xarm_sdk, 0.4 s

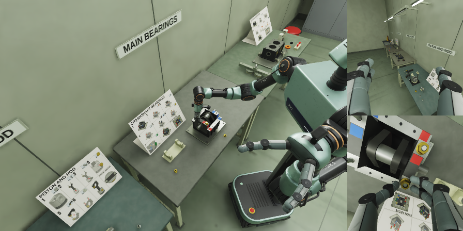R 511 -401 173, 0 0 -100, 39 92 0, 22, tips 0 -21 145, 12 18 146, -12 18 146. L 556 350 878, 95 25 -17, 25 -97 -6, 126, tips 0 75 145, 12 -74 147, -12 -74 147. Base. Camera 756 507 1315, -5 -64 -77, -99 16 -7
right.set_servo_cartesian([510.5, -401.0, 173.3, 179.9, 0.1, 157.3])
right.set_gripper_position(147)
right.move_thumb(0.0, -20.6, 145.4)
right.move_index(11.5, 18.4, 146.4)
right.move_middle(-11.5, 18.3, 146.4)
left.set_servo_cartesian([556.2, 349.6, 878.1, -160.8, -79.9, -4.5])
left.set_gripper_position(850)
left.move_thumb(0.0, 75.1, 145.4)
left.move_index(11.5, -74.1, 146.5)
left.move_middle(-11.5, -74.1, 146.5)
base.move(0.0, 0.0, 0.0)

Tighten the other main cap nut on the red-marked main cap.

right.set_servo_cartesian([509.9, -400.9, 173.8, 180.0, -0.1, 211.4])
right.set_gripper_position(150)
right.move_thumb(0.0, -19.9, 145.2)
right.move_middle(-11.5, 18.0, 146.0)
left.set_servo_cartesian([556.3, 349.7, 878.1, -160.6, -79.8, -4.8])
